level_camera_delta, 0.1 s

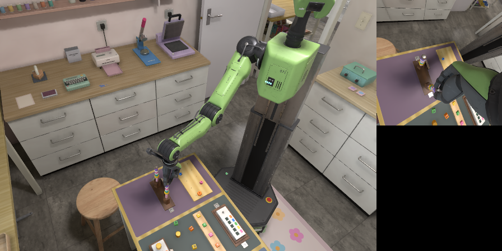R -49 974 630, -18 87 -47, 37 50 78, 9, tips 15 36 124, 24 59 125, 7 60 125, -10 42 58. Base. Camera 1925, 3 70 71, 100 -5 0

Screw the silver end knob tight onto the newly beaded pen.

R500500501498480499504t500498500i500503500m500503500r500500500 B500500500
